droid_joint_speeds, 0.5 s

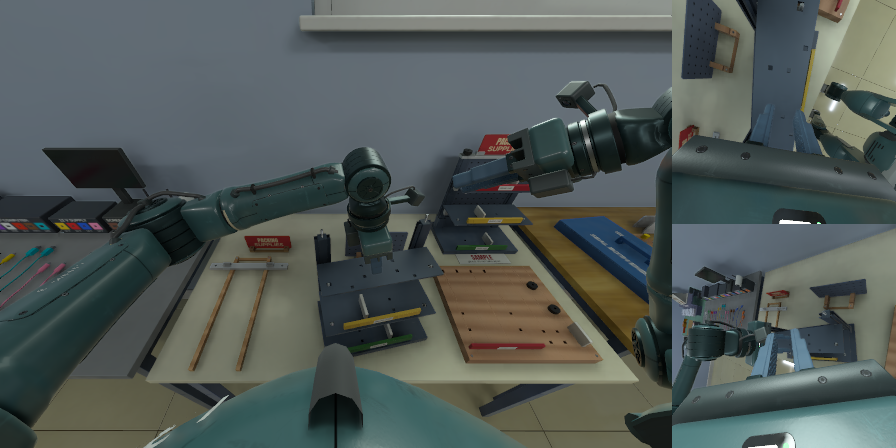R joints 41 45 0 125 86 -98 39, 426 -209 449, 46 61 -64, 35 -79 -50, 20. L joints 76 7 -75 95 75 -93 1, 408 -79 274, 5 -18 -98, -99 -11 -3, 28. Torso joints 495. Base. Head 0 42. Camera 113 0 642, 74 0 -67, 0 -100 0

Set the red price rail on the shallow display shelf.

[0.00, 0.00, 0.00, 0.00, 0.00, 0.00, 0.00, 0.82, 0.00, 0.00, 0.00, 0.00, 0.00, 0.00, 0.00, 0.74, 0.000, -0.013, -0.087, 0.000, 0.00, 0.00]
